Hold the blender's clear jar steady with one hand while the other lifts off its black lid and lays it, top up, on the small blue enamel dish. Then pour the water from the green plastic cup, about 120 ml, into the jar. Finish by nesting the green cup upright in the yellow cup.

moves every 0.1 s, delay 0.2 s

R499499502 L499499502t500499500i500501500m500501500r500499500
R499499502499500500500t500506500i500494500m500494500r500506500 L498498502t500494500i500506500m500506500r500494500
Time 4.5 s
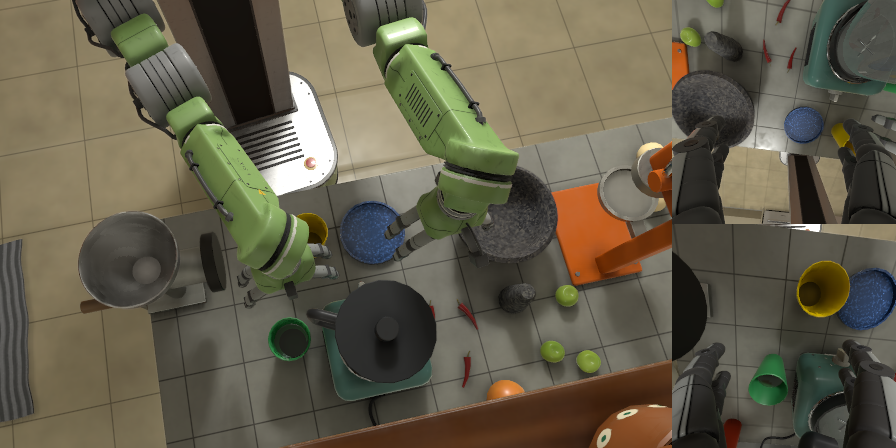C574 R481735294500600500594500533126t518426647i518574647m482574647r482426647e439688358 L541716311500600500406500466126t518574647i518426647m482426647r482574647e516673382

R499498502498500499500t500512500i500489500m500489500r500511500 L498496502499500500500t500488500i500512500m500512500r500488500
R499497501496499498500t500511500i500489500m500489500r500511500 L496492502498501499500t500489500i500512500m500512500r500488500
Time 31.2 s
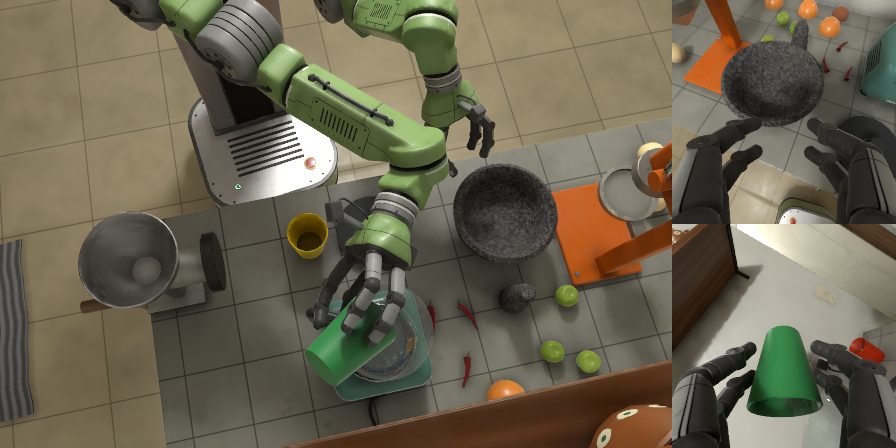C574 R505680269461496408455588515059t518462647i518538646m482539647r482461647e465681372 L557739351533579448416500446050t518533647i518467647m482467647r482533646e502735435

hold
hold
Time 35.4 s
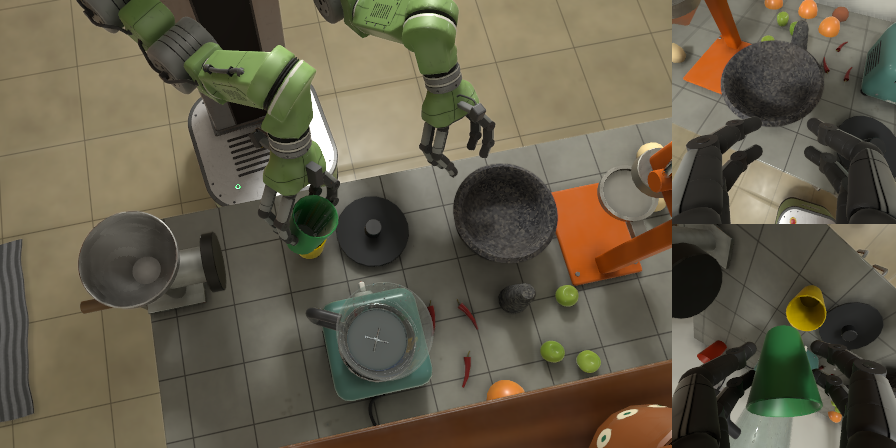C574 R487722317509590457568526568060t518462647i518538646m482538646r482461647e436713385 L557739351533579448416500446050t518533647i518467647m482467647r482533646e502735435

R494515507507503489500
R496511505505502493500
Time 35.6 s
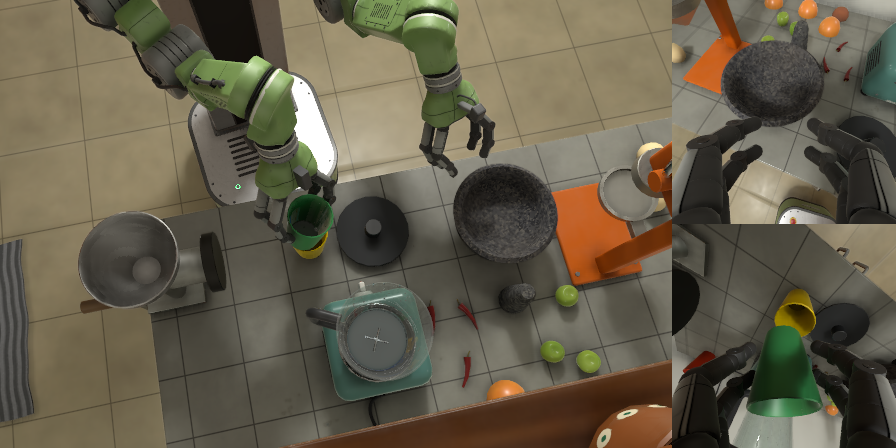C574 R486727319519591462572514568060t518462647i518538646m482538646r482461646e432718385 L557739351533579448416500446050t518533647i518467647m482467647r482533646e502735435

R497507503503501495500
R498503502
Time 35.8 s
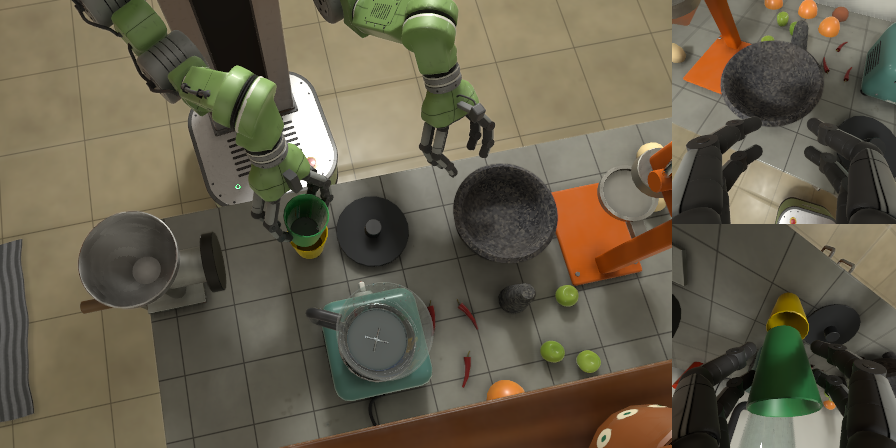C574 R485730321525591466574504567060t518462647i518538646m482538646r482461646e429722385 L557739351533579448416500446050t518533647i518467647m482467647r482533646e502735435

Rm500475495
hold
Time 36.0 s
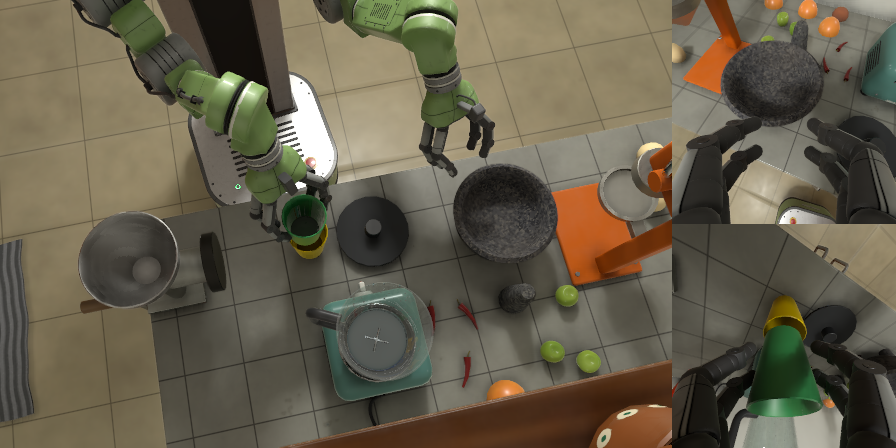C574 R485732321528591468575500566060t518462647i518538646m482538646r482461646e428724385 L557739351533579448416500446050t518533647i518467647m482467647r482533646e502735435

hold
Rr500528494
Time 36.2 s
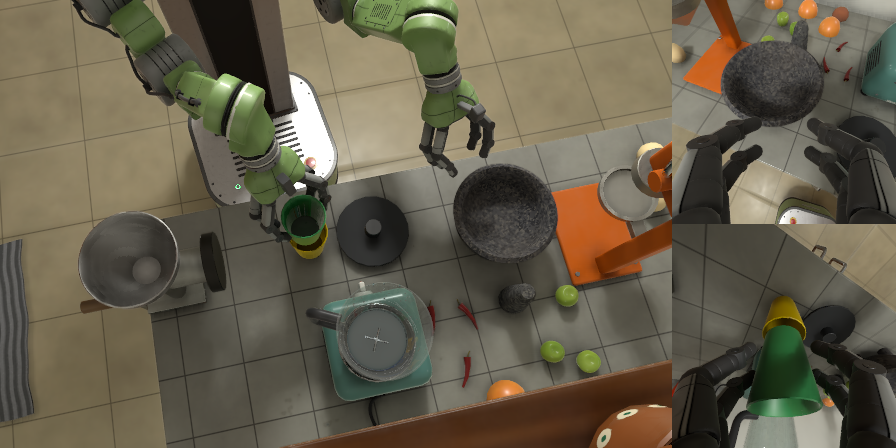C574 R485732321529590469575499566060t518462647i518538646m482538646r482461646e427725385 L557739351533579448416500446050t518533647i518467647m482467647r482533646e502735435

hold
R498499501
